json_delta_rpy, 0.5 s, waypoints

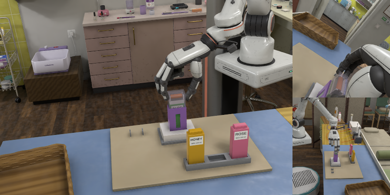R 283 -573 997, -5 -20 -98, -36 -91 20, 53, tips 21 31 175, 34 105 178, 9 105 177, -14 61 79, -31 59 72. Base. Camera 1193 -1130 1516, -81 39 -44, 46 88 -7

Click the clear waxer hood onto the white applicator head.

{"arm": {"position": {"x": -1.1, "y": 0.3, "z": 5.3}, "rotation": {"roll": 1.0, "pitch": 0.6, "yaw": 0.1}, "grip": 0.28, "thumb": {"thumb_x": 4.3, "thumb_y": 36.3, "thumb_z": -10.3}, "index": {"index_x": -1.7, "index_y": -19.1, "index_z": -3.8}, "middle": {"middle_x": -0.6, "middle_y": -17.1, "middle_z": -4.4}, "ring": {"ring_x": -0.4, "ring_y": -0.3, "ring_z": 0.2}, "little": {"little_x": 0.7, "little_y": -0.4, "little_z": 0.6}}, "base": {"forward": 0.0, "left": -0.3, "turn_left": 0.0}}
